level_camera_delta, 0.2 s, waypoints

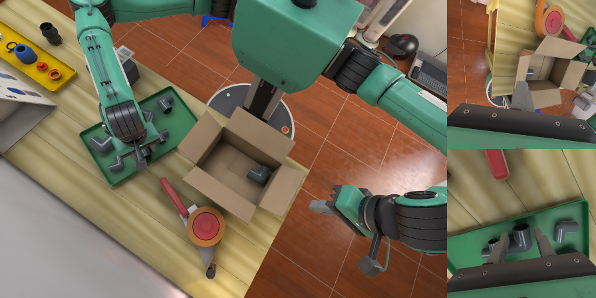R -161 720 262, 1 100 0, -86 1 -51, 49. L 275 534 80, -35 91 23, -77 -42 49, 0. Base. Camera 767, 11 92 36, 99 -12 0

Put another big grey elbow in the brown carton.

R500518500500500500500 L500500500 B500500500
